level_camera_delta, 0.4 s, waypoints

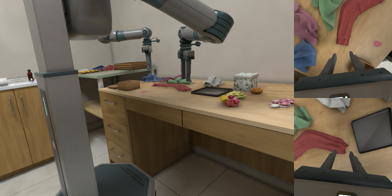R 224 151 1071, -2 99 10, 22 10 -97, 54. L 11 90 1381, 0 100 0, -19 0 -98, 54. Base. Camera 962, -2 23 97, 100 9 0

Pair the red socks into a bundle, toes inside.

R495569510502514500500 L500500500500500500500 B500500500
